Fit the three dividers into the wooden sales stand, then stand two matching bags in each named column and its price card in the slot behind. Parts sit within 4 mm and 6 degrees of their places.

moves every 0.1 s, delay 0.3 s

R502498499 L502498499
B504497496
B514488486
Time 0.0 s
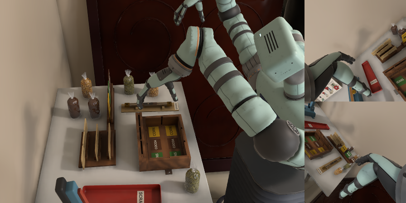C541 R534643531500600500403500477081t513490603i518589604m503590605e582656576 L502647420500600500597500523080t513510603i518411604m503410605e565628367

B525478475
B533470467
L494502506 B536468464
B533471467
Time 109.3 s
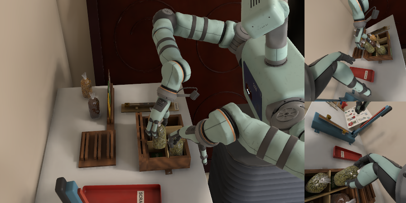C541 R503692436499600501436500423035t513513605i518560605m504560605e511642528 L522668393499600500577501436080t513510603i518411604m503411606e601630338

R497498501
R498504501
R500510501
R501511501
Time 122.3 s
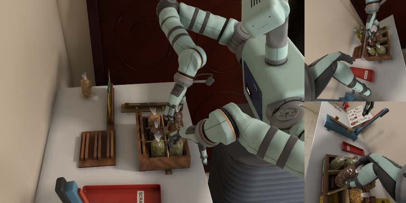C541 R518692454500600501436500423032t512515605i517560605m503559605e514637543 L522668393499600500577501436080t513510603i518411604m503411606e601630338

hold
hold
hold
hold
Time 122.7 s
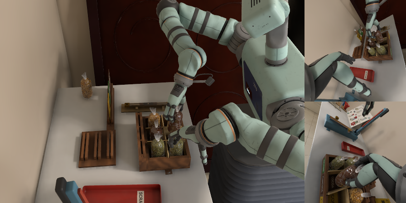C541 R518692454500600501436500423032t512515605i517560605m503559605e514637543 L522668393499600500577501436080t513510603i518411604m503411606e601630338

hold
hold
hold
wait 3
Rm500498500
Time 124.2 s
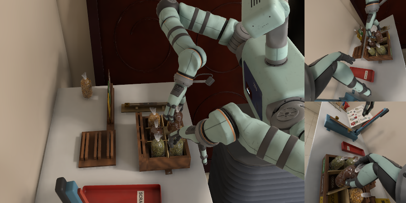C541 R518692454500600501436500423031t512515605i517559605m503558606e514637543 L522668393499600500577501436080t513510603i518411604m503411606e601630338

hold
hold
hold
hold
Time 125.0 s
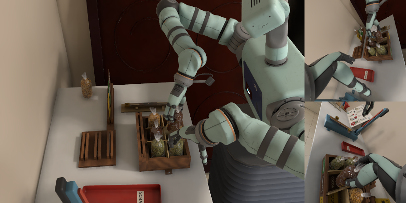C541 R518692454500600501436500423031t512515605i517559605m503558606e514637543 L522668393499600500577501436080t513510603i518411604m503411606e601630338

hold
hold
hold
hold
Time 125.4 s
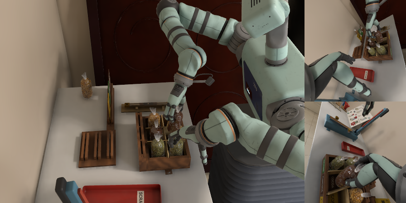C541 R518692454500600501436500423031t512515605i517559605m503558606e514637543 L522668393499600500577501436080t513510603i518411604m503411606e601630338

hold
hold
hold
hold
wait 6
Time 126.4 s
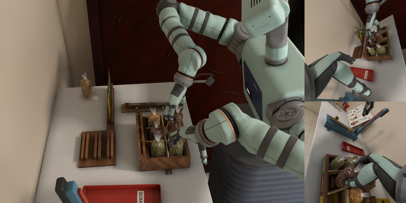C541 R518692454500600501436500423031t512515605i517559605m503558606e514637543 L522668393499600500577501436080t513510603i518411604m503411606e601630338

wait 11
R503498500
R505498498
R504503498
R502510500
R501512501
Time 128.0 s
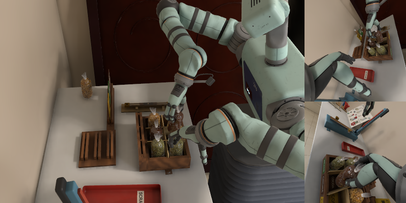C541 R518692453500600501436500423031t512515605i517559605m503558606e514637542 L522668393499600500577500436080t513510603i518411604m503411606e601630338

R501510502
R501506502
R501502501
R501500500
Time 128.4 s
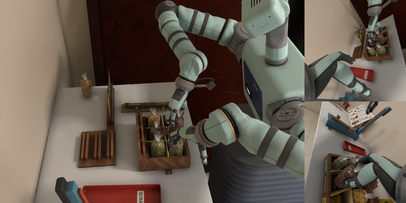C541 R519697453500600501436500423031t512515605i517559605m503558606e513640541 L522668393499600500577500436080t513510603i518411604m503411606e601630338

hold
R501499501
hold
hold
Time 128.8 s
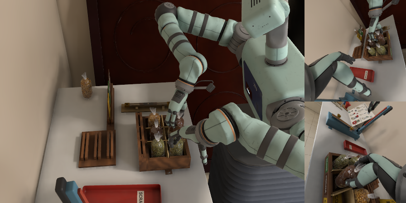C541 R519698453500600501436500423031t512515605i517559605m503558606e513641541 L523668393499600500577501436080t513510603i518411604m503411606e601630338

hold
hold
hold
hold
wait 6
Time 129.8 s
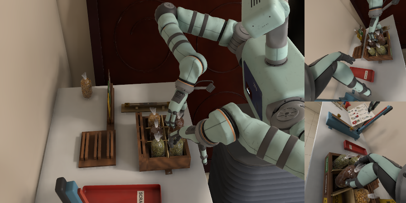C541 R519698453500600501436500423031t512515605i517559605m503558606e513641541 L522668393499600500577501436080t513510603i518411604m503411606e601630338

hold
hold
hold
hold
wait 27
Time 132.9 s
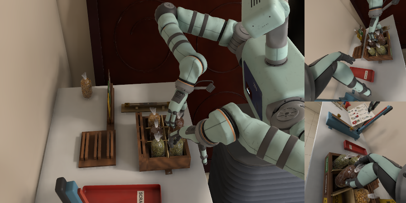C541 R519698453500600501436500423031t512515605i517559605m503558606e513641541 L522668393499600500577501436080t513510603i518411604m503411606e601630338

hold
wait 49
R500509502
R500519502
R500521501
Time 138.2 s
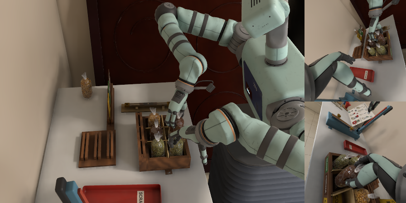C541 R519698453500600501436500423031t512515605i517559605m503558606e513641541 L522668393499600500577501436080t513510603i518411604m503411606e601630338

R500518501
R501512501
R501505501
hold
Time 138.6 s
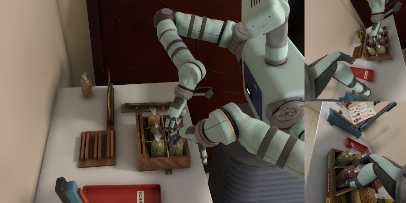C541 R518707453500600501436500423031t512515605i517559605m503558606e512649541 L522668393500600500577500436080t513510603i518411604m503411606e601630338

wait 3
R501499501
Rt500501500i500501500m500501500
Rt500495499i500508500m500508500
Rt500490500i500514500m500515500
Rt500490500i500513500m500514500
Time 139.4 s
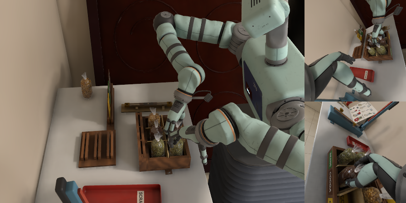C541 R518709453500600501436500423031t512515605i517559605m503558606e511650541 L522668393499600500577501436080t513510603i518411604m503411606e601630338

hold
hold
hold
hold
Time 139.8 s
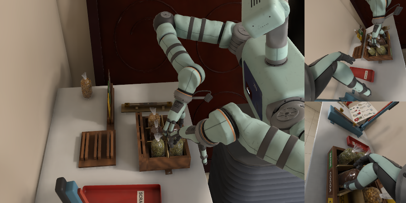C541 R518709453500600501436500423056t512505605i518574606m503574606e511650541 L522668393499600500577501436080t513510603i518411604m503411606e601630338

hold
hold
hold
hold
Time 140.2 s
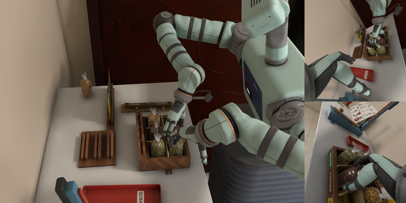C541 R518709453500600501436500423058t512504605i518575606m503575606e511650541 L522668393499600500577501436080t513510603i518411604m503411606e601630338

hold
hold
hold
hold
hold
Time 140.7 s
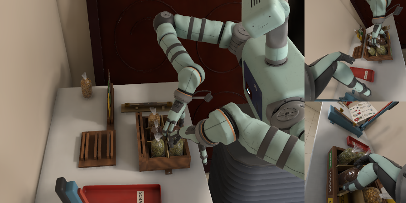C541 R518709453500600501436500423058t512504605i518575606m503575606e511650541 L522668393499600500577501436080t513510603i518411604m503411606e601630338

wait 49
R501485501
R501470501
R501460502
R498454503
R488459511500501500500
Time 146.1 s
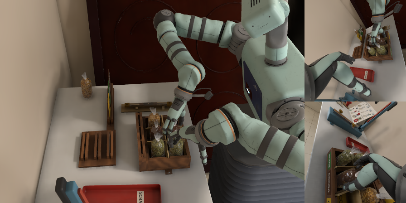C541 R518703453500600501436500424058t512504605i518575606m503575606e512645541 L522668393500600500577500436080t513510603i518411604m503411606e601630338

R478469520
R468479529500502500500
R462487534500503500500
R459494535500504500500
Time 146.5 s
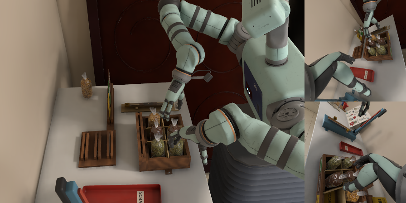C541 R513686457500600501435500424058t512504605i518575606m503575606e517635549 L523668392499600500577501436080t513510603i518411604m503411606e601630338

R459497535500504501500
R459499535500504501500
R459501535500504500500
R459502535500504500500
